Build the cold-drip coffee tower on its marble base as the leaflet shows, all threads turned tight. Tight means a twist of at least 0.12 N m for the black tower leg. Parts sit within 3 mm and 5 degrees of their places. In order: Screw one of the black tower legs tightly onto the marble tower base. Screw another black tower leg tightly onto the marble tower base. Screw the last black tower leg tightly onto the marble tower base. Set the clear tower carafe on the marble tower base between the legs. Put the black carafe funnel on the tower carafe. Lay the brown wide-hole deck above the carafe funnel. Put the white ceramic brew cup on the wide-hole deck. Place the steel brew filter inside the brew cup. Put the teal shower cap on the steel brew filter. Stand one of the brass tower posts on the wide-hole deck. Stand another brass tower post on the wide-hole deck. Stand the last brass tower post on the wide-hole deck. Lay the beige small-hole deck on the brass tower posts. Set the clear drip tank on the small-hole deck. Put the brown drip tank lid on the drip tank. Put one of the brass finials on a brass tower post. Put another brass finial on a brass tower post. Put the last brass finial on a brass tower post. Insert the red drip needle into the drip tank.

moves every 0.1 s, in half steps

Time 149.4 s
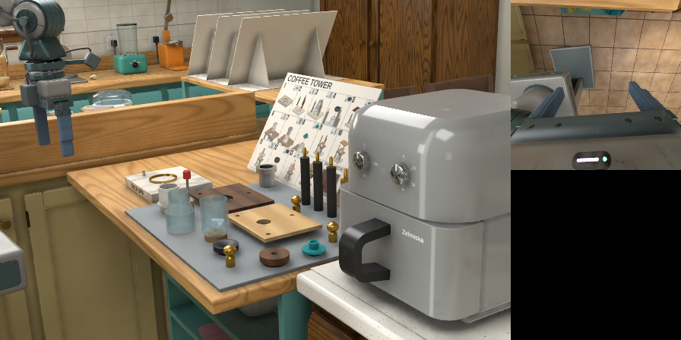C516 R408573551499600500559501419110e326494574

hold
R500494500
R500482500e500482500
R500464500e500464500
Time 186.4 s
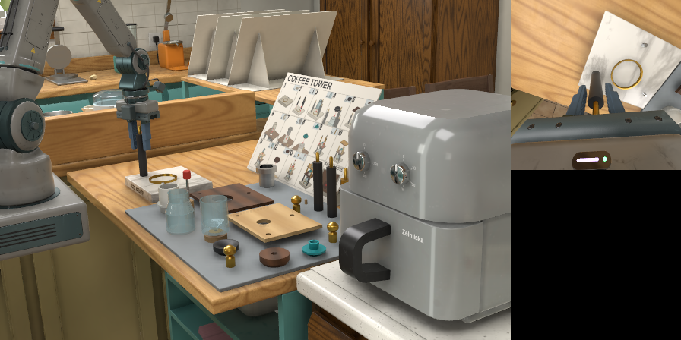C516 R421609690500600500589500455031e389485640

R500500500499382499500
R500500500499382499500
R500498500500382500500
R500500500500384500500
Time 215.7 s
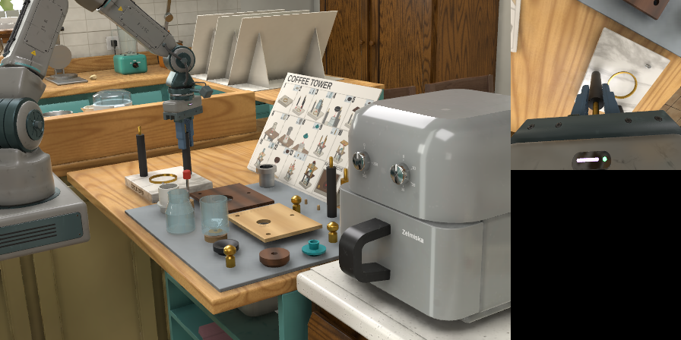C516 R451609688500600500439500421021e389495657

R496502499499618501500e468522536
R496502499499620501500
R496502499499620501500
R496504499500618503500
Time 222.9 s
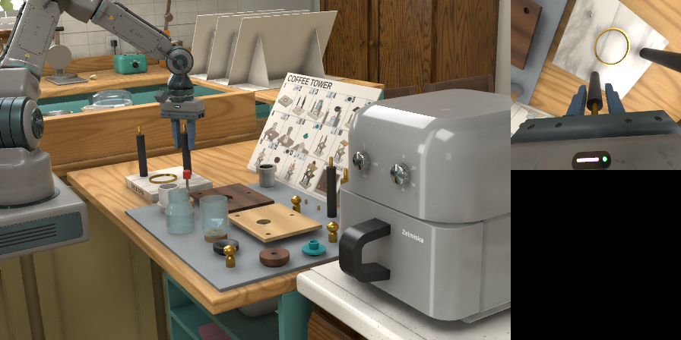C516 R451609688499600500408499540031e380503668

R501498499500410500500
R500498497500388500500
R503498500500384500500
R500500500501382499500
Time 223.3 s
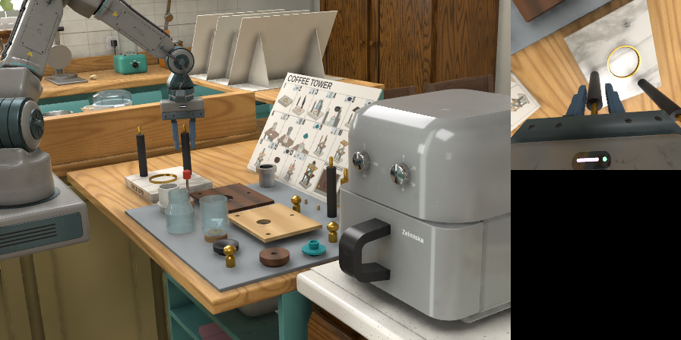C516 R451609688499600499404499472031e384499663

R500500500501382499500
R500498500500382500500
R500498500500384500500e525486474
R500500500500384500500
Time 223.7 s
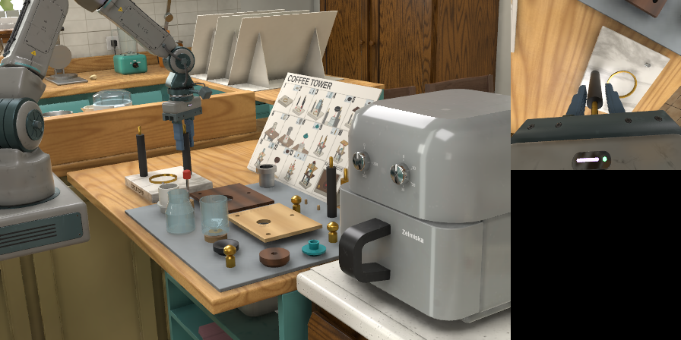C516 R451609688499600500455499411031e390495656

R500500500500384500500
R501500499500382500500
R500498500501384501500
R500498500500384500500
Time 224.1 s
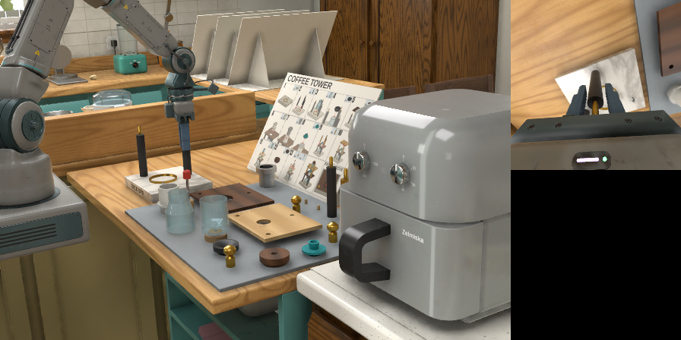C516 R450609688499600500534500406031e396492651

R500498500500384500500
R500500500500382500500
R500500500500382500500e522496480
R500500500500384500500
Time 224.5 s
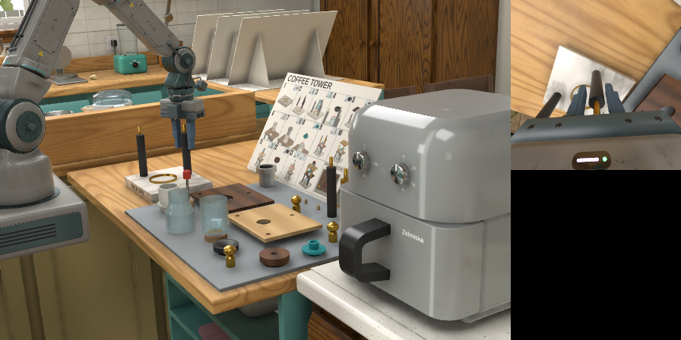C516 R450609688499600500592501460031e401491645

R500500500500384500500
R500500500500384500500
R501500499500382500500
R500500500500382500500
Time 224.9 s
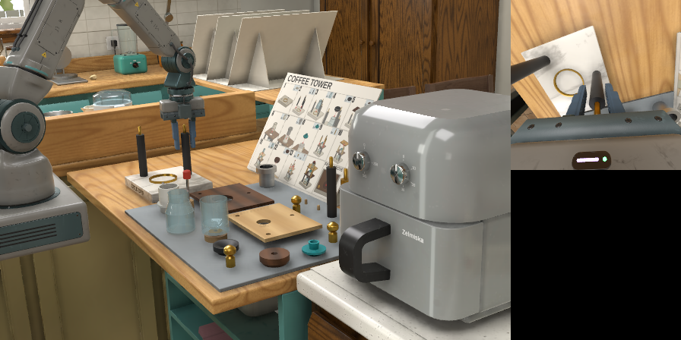C516 R450609688499600500592501539031e406491641

R501498501501384501500
R500498500501384501500
R500500500500384500500e521502481
R499502499500384500500
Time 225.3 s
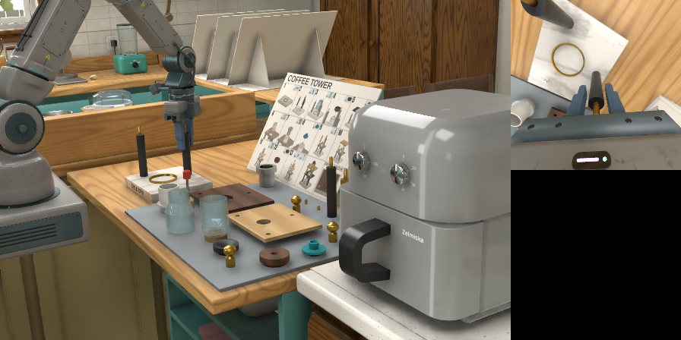C516 R450609688499600500535501594031e411491636

R500500500500390500483
R501500499500424500500
R500500500501470499500
R500500500500534500500
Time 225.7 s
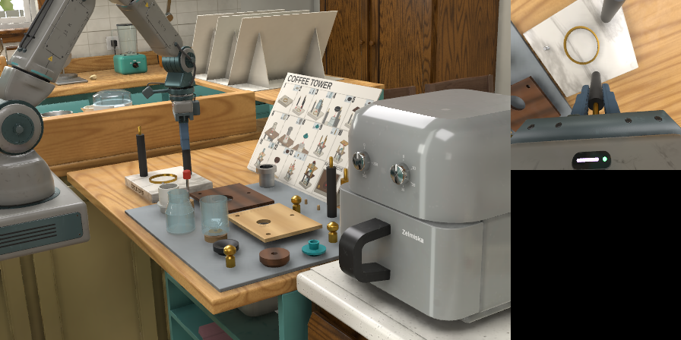C516 R450609688499600500482500598021e414492633

R500500500500586500492
R500500500500614500500
R500500500500620500500e471496527
R501500499500620500500
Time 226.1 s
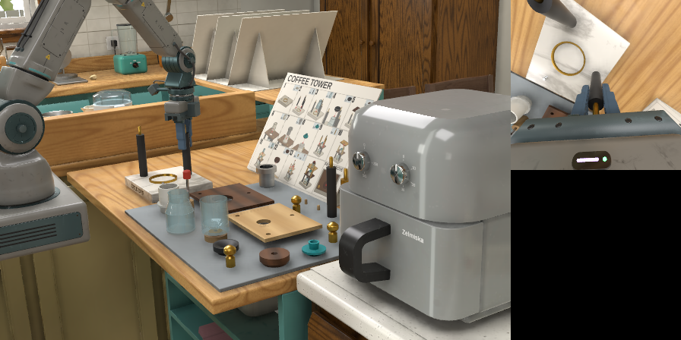C516 R450609689499600500548501588021e410491637

R500500497500618500500
R500500497500618500500
R500500497500618500500
R499500496500620500500
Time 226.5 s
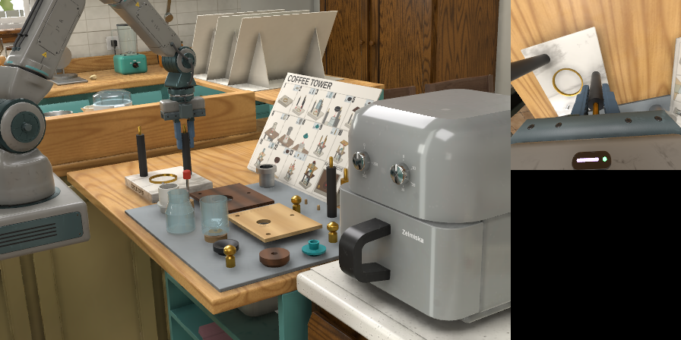C516 R451609689499600500597501524021e405491642

R499500496500618500500
R499500496500618500500e471504527
R496500496499618501500
R496502496499620501500
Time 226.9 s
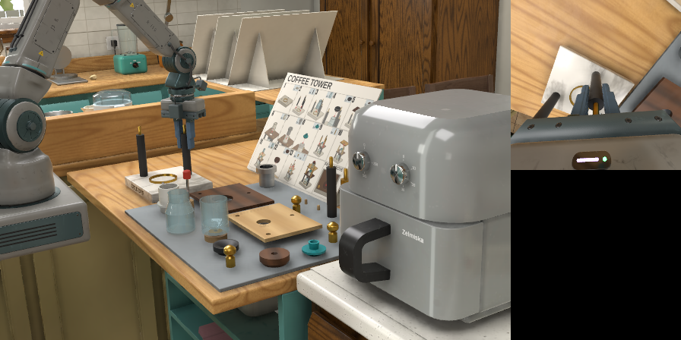C516 R451609689500600500584500445021e400491647

R496502496499620501500
R496502496499618501500
R496502496499618501500
R494502497500618503500e469512529
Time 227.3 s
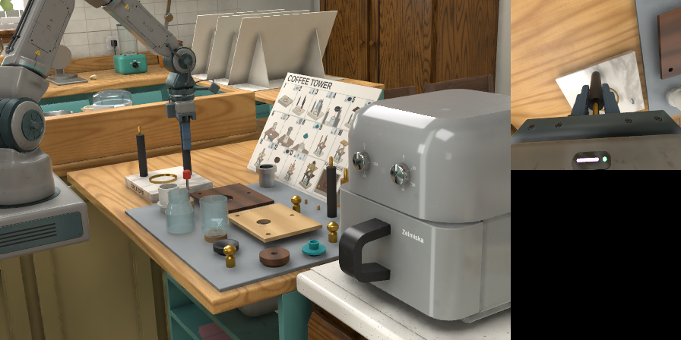C516 R451609688500600500516500401021e395493652

R494502497500618503500
R494502497500618503500
R493502499500618503500
R493502499499620501500
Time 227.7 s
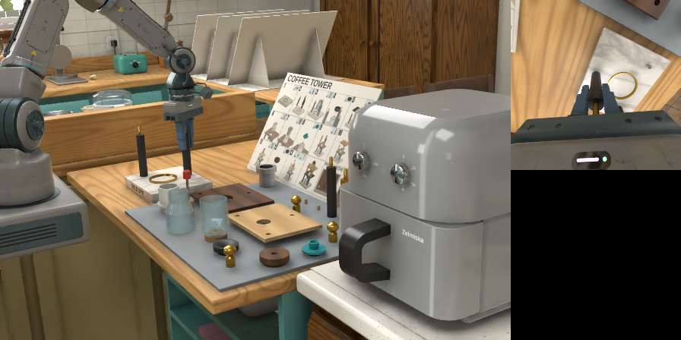C516 R451609688500600500439500421021e389496658

R494502500499618501500
R494502500500618503500e470524537
R494502500500618503500
R494502500499618501500
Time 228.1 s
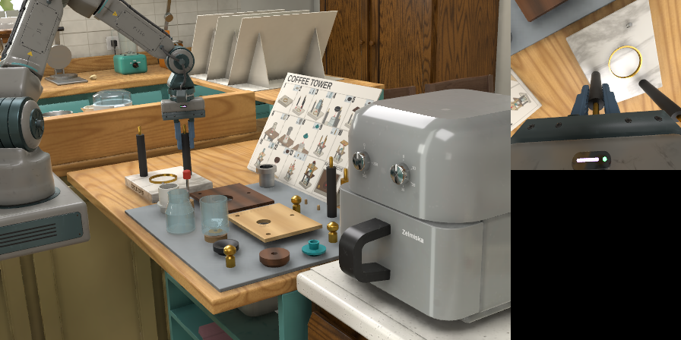C516 R451609688499600500400499492021e383500664

R496502499499612501500
R497502500499574501500
R497502500499532501500
hold
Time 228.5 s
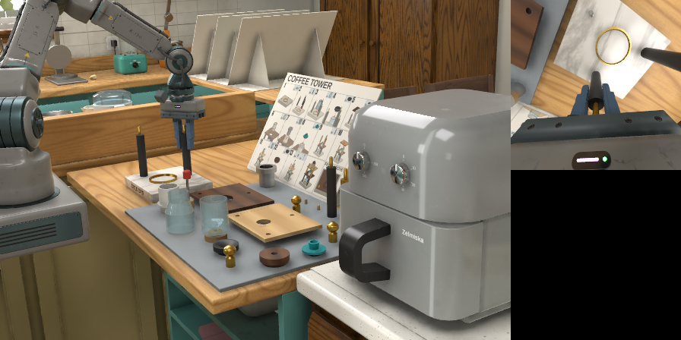C516 R451609688500600500409500543021e379503669

hold
R497502500500502503513
hold
hold
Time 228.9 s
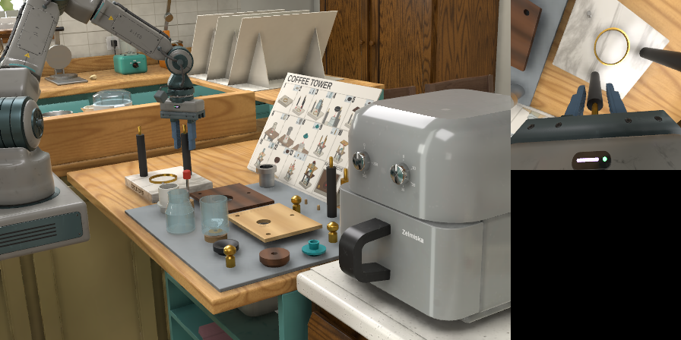C516 R451609688499600500410499543034e379504669

R500500500500500500500
R500496500
R499476499
R500452497
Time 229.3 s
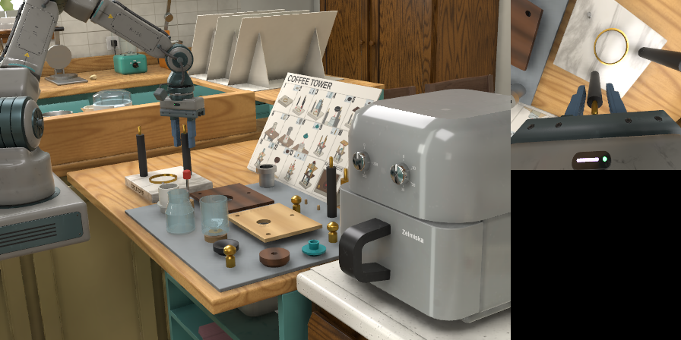C516 R451607688499600500410499543034e379503668

R500430497
R501420499
R504420496500498500500
R511426488500492500506
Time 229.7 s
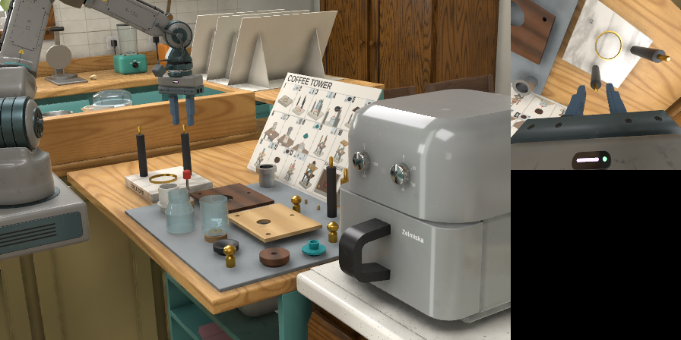C516 R451591687499600500409499542034e376497662

R529446473500464500500e516480471
R552466455500434500500
R575486434500414500500
R592494419500404500500
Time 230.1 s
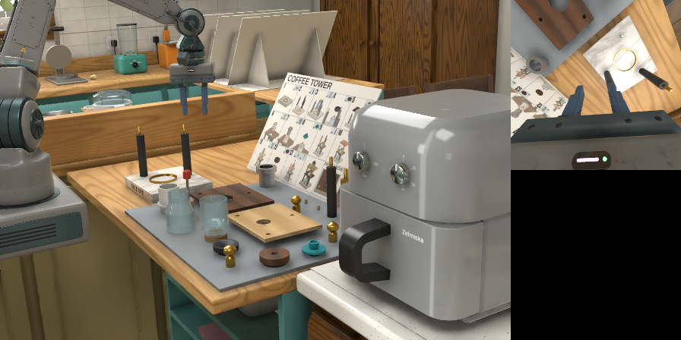C516 R462585678499600500400499498040e383492655

R598500413500400500500
R596504415500398500500
R593506418501398499500
R593506418500398497500
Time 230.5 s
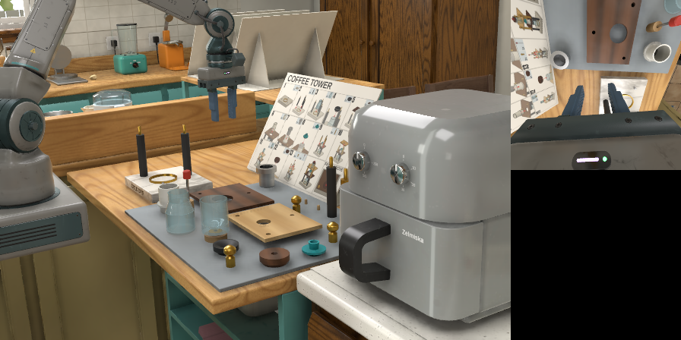C516 R481586661499600500425499433040e400492647

R593504418500398497500
R593504418499398499500e579520465
R593504418500398500500e580524463
R592506419500398500500
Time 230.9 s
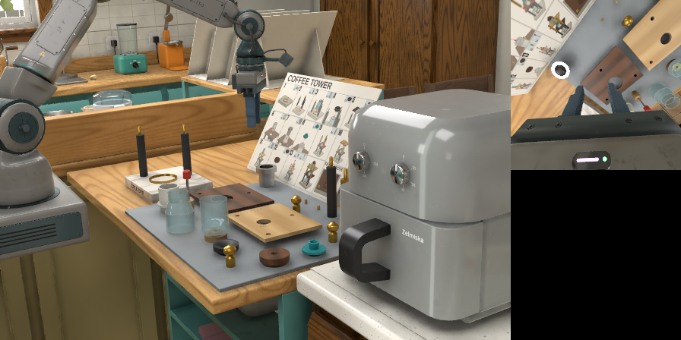C516 R500587644499600500487500401040e416496640

R593506418500398500500
R592506416499398499500
R592506416499400499500
R591504418500400500500
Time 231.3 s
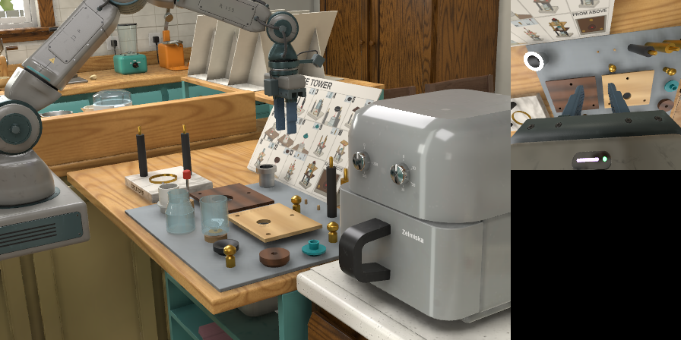C516 R519588628500600500554500416040e432503629

R592504419500398500500
R591506421500400500500
R578510431499410499500
R561516445500426497500
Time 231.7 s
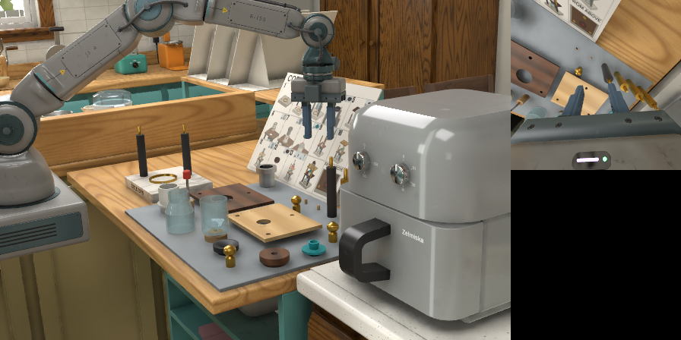C516 R536590613499600500594500466040e447515615

R538526467500454497500
R520534483
R508524494500496500500
hold
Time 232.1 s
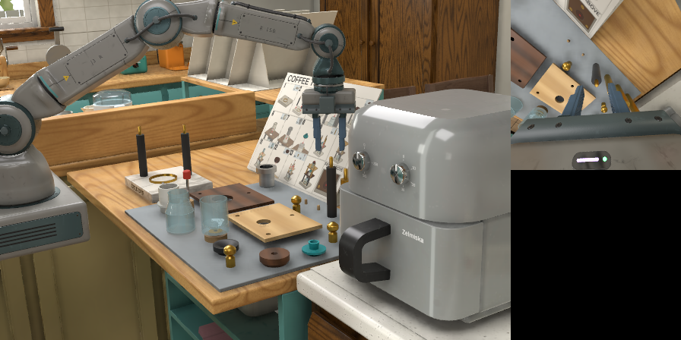C516 R540595609500600500598500480040e452522611

R500500500
hold
hold
hold
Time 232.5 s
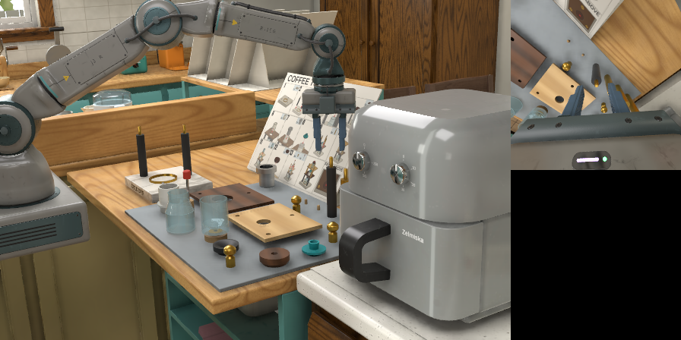C516 R540595609500600500598500480040e452522611

R500522500
R500548500
R500574500
R500580500e512526511
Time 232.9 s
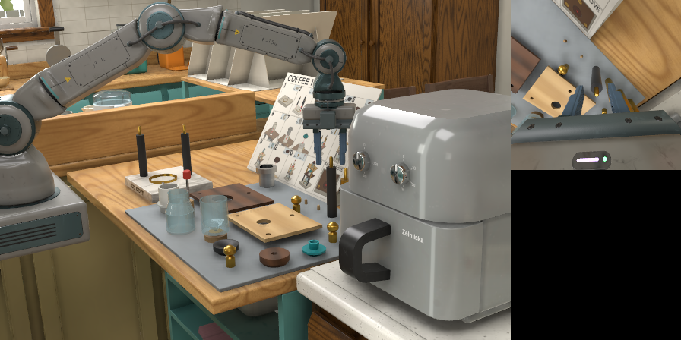C516 R539605609500600500598500480040e454524611

R500572500
R500556500
R501530499
hold
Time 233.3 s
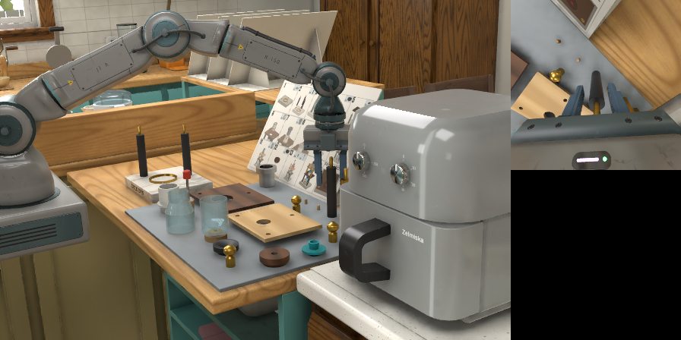C516 R540615609500600500598500480040e456529613

hold
R499498501500500500460
hold
hold
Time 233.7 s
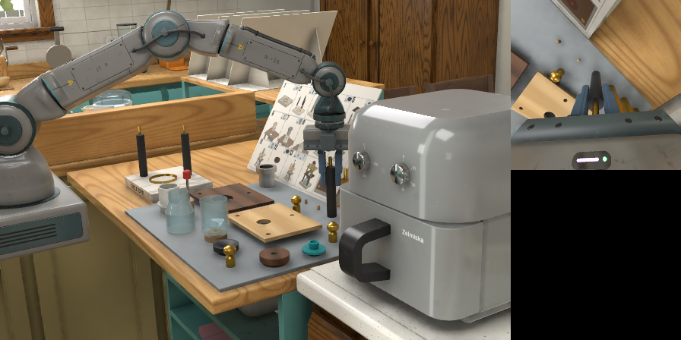C516 R539615609500600500598500480021e456529613

R500500500
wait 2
R500476500
R500452500
R499428501
R490424504500498500500
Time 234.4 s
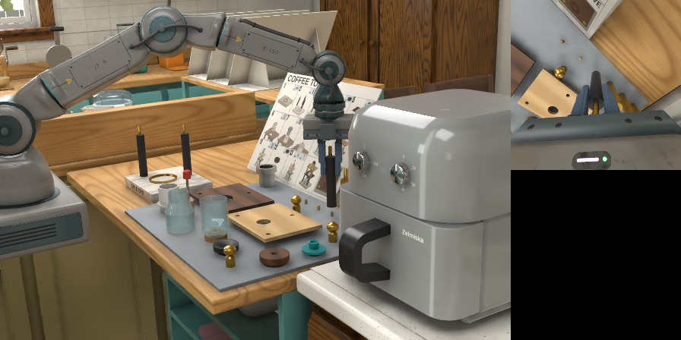C516 R539607609500600500598500480021e454526612

R472424515500490500500
R448434525500480500500
R419446541500472500500
R396462553500466500500
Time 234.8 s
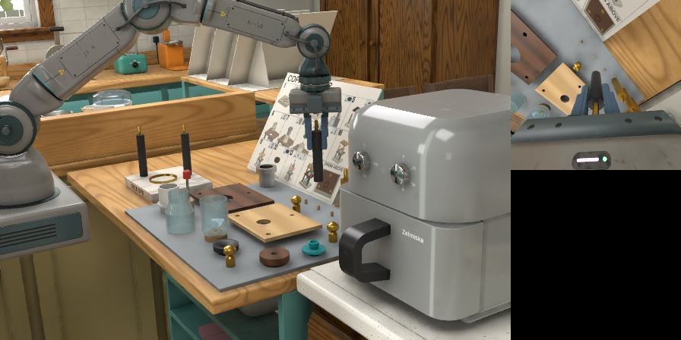C516 R530594614501600501600500491021e445511614

R379480561499464501500
R371496564499462501500
R370504566499462501500
R371506564499462501500e413438513
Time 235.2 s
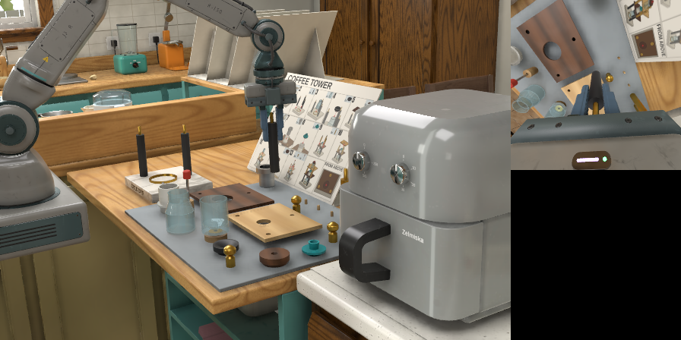C516 R505592627501600500598499518021e426494618

R370504566501462501500e415448510
R370504566501462501500
R371504564501462501500
R372504566499462501500
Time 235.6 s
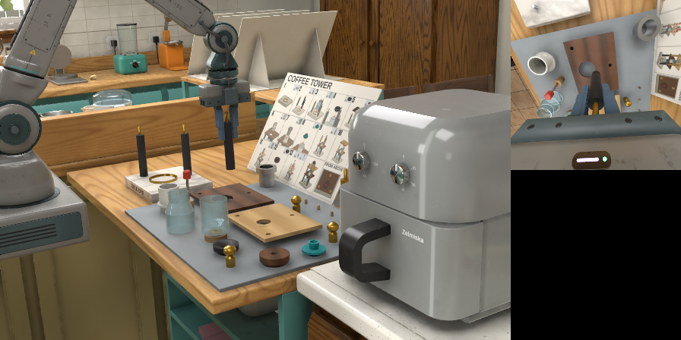C516 R479592640501600501590499543021e408484618

R371506567499462501500
R371504567499464501500
R375504563501466501500
R385506559501470501500
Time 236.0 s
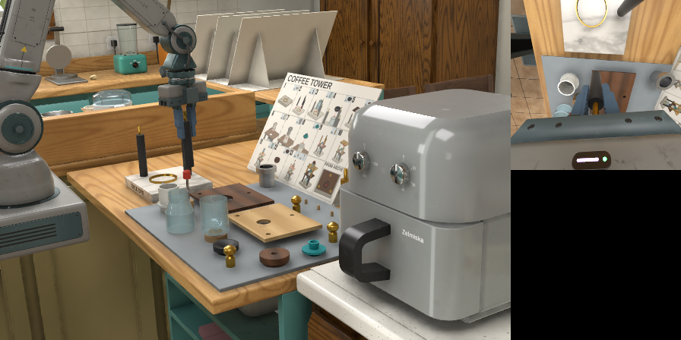C516 R453593653501600500577499564021e395479617

R407510547501472501500
R431514537499476501500
R458524521499484501500
R480532512
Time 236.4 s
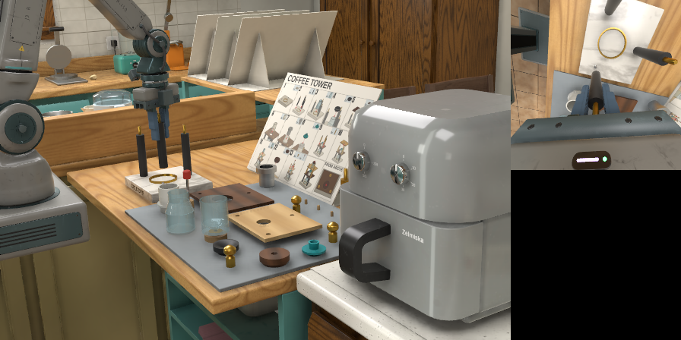C516 R438596661500600500565500576021e390478617

R494524503
hold
hold
hold
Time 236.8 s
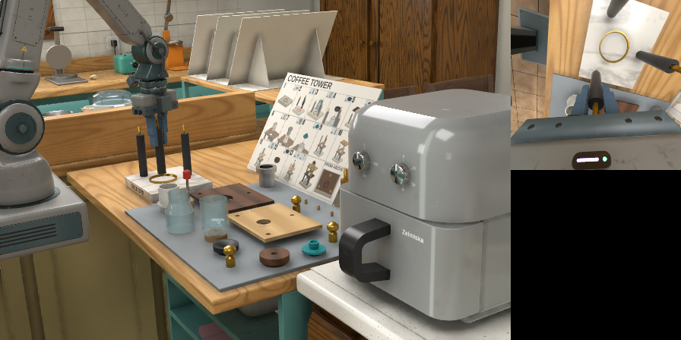C516 R437599661500600500565500576021e391478619

R500500500
R500502500
R501506501501500501500
R503510500500500503500
R503512500
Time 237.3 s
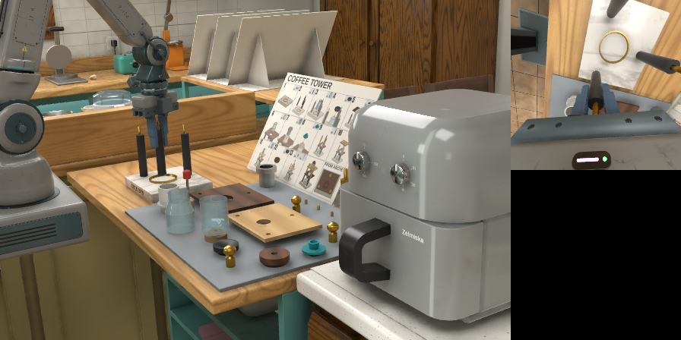C516 R438601661499600500565501576021e392479619

R500512500
R500512500
R500512500
R500512500
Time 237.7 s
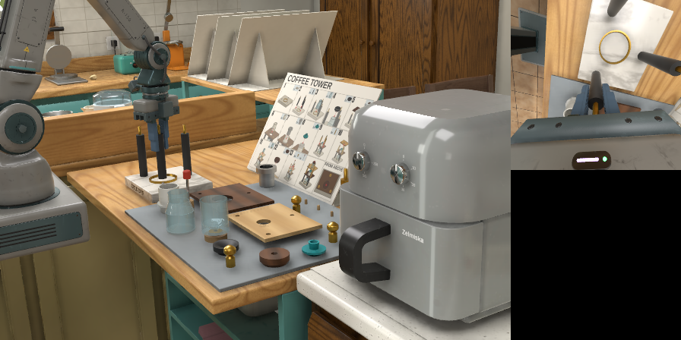C516 R438603661499600500565501576021e394479621

R500512500
R500510500
R500510500
R500512500
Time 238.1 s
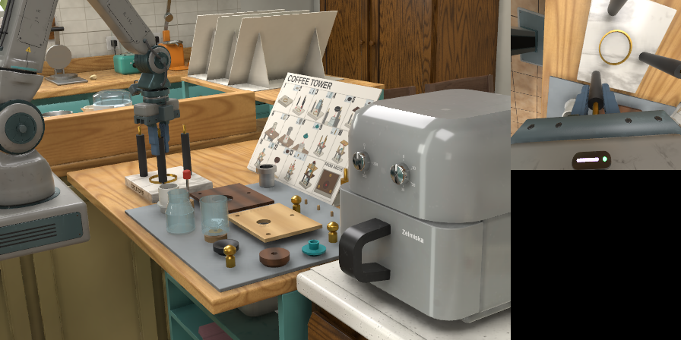C516 R438605661499600500565501576021e395480622

R499512499
R500510500
R500506500
R500504500
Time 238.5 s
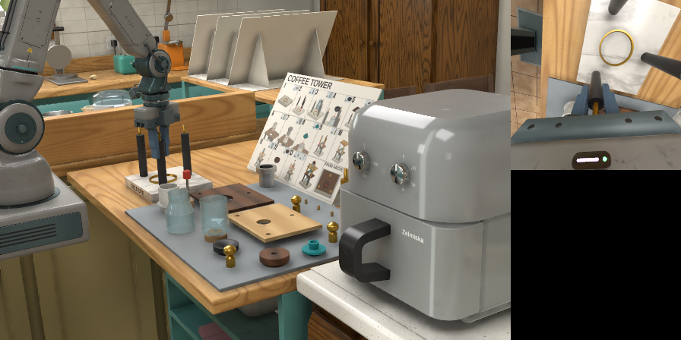C516 R438607661499600500565501576021e397481623

R500504500
R500506500
R500500500
hold
